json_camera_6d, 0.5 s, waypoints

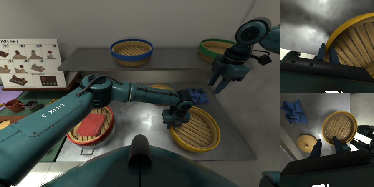R 314 -28 438, 1 70 72, 1 72 -70, 38. L 158 169 536, -1 69 72, 100 -1 2, 15. Base. Head 0 46. Camera 612, 0 -70 -72
{"right": {"position": [0.314, -0.028, 0.438], "rotation": [1.000, -0.007, 0.000, 0.005, 0.718, -0.696], "gripper": 0.038}, "left": {"position": [0.158, 0.169, 0.536], "rotation": [-0.022, -0.722, 0.692, 1.000, -0.010, 0.022], "gripper": 0.015}, "base": [0.000, 0.000, 0.000], "head": [-0.001, 0.800]}

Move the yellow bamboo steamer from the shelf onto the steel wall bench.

{"right": {"position": [0.318, -0.038, 0.442], "rotation": [1.000, -0.008, -0.001, 0.005, 0.718, -0.696], "gripper": 0.038}, "left": {"position": [0.167, 0.208, 0.578], "rotation": [-0.005, -0.722, 0.692, 1.000, -0.004, 0.003], "gripper": 0.000}, "base": [0.000, 0.000, 0.000], "head": [0.002, 0.798]}
